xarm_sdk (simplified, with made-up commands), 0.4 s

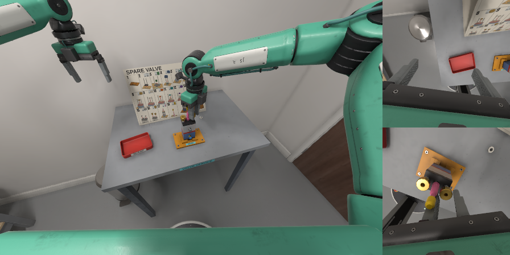R 566 -18 165, 0 0 -100, 79 -62 0, 29. L 625 378 302, 0 0 -100, 0 -100 0, 110. Camera 136 1 529, 69 -1 -72, -1 -100 0
right.set_servo_cartesian([565.9, -18.3, 165.2, -180.0, -0.2, 51.8])
right.set_gripper_position(221)
left.set_servo_cartesian([624.9, 378.1, 301.8, 179.9, 0.1, 0.1])
left.set_gripper_position(850)

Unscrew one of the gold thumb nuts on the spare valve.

right.set_servo_cartesian([566.2, -19.0, 165.1, -180.0, 0.0, 54.9])
right.set_gripper_position(128)
left.set_servo_cartesian([625.1, 378.0, 301.7, 180.0, 0.1, 0.1])
